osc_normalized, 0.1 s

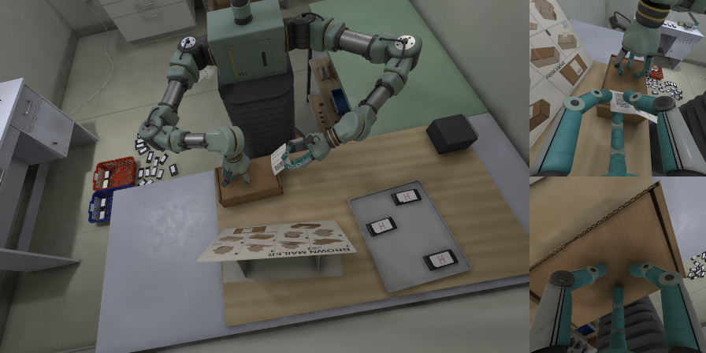R 499 -111 946, 1 -8 -100, -83 -56 4, 38, tips 0 -28 147, 24 14 146, -22 13 146. L 520 73 1034, 10 -89 -44, -72 -37 59, 20, tips 0 17 146, 16 -9 147, -16 -10 146. Base. Camera 924 43 1785, -43 -7 -90, 12 98 -13

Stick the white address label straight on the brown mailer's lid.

[0.000, 0.000, 0.000, 0.000, 0.000, 0.000, 0.37, 0.000, 0.000, 0.000, 0.000, 0.000, 0.000, 0.000, 0.000, 0.000, -0.001, 0.014, 0.012, 0.000, 0.000, 0.000, 0.73, 0.000, 0.000, 0.000, 0.000, 0.000, 0.000, 0.000, 0.000, 0.000, 0.000, 0.000, 0.000]
